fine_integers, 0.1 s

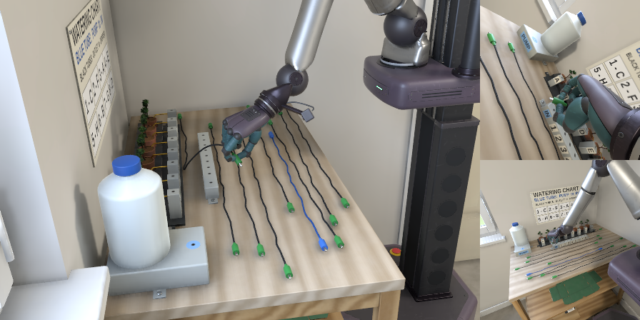R 586 284 961, 35 -8 -93, 79 56 25, 1, tips 17 35 106, 19 57 108, 6 45 62, -10 43 56, -22 42 51. Base. Camera 682 1354 1493, -9 -89 -44, -99 13 -5
58610,28382,96104,13232,24463,1361,133,1726,3460,10583,1931,5686,10775,633,4500,6247,-1044,4307,5612,-2220,4193,5083,0,0,0

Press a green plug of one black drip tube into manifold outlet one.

59289,24425,96471,9773,23364,-657,0,1919,4805,9842,2145,4287,9932,634,4500,6270,-1015,4244,5570,-2187,4187,5113,-8,14,-1
